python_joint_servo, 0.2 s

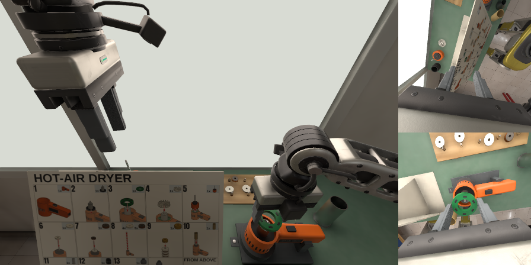R joints 69 40 -75 127 -102 100 71, 328 -119 980, 0 1 -100, 21 -98 -1, 56. L joints 125 52 -87 123 -55 103 -1, 300 180 1206, 0 0 -100, -97 -24 0, 42. Torso joints 471. Base. Head 9 37. Camera 126 14 1358, 79 13 -61, 16 -99 0
right.servo_j([1.200, 0.703, -1.310, 2.212, -1.785, 1.742, 1.238])
right.gripper.move(0.056)
left.servo_j([2.179, 0.909, -1.523, 2.140, -0.960, 1.795, -0.013])
left.gripper.move(0.042)
torso.move(0.471)
base.move(0.000, 0.000, 0.000)
head.move(0.163, 0.651)

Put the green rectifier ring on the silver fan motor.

right.servo_j([1.166, 0.709, -1.338, 2.201, -1.836, 1.712, 1.223])
right.gripper.move(0.053)
